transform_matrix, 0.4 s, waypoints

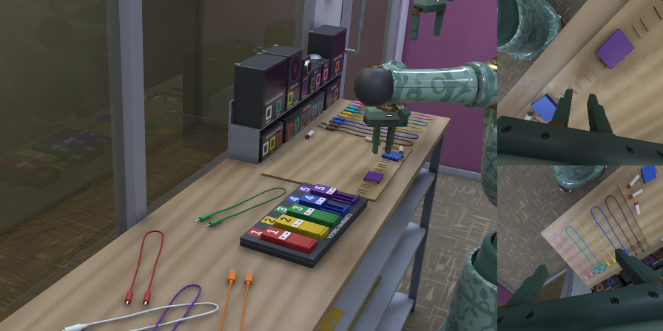R 479 -185 1110, 0 0 -100, 19 98 0, 110. L 387 213 862, 0 1 -100, 70 71 0, 25. Base. Camera -379 1810 1555, 56 -73 -40, -78 -62 4
right matrix: -0.982 0.187 -0.002 0.479 0.187 0.982 0.002 -0.185 0.002 0.001 -1.000 1.110; gripper: 0.110
left matrix: -0.713 0.701 -0.004 0.387 0.701 0.713 0.009 0.213 0.009 0.003 -1.000 0.862; gripper: 0.025
base: 0.000 0.000 0.000

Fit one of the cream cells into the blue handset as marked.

right matrix: -0.982 0.187 -0.003 0.480 0.187 0.982 0.003 -0.185 0.003 0.002 -1.000 1.109
left matrix: -0.463 0.886 0.000 0.395 0.886 0.463 0.001 0.078 0.001 0.000 -1.000 0.852
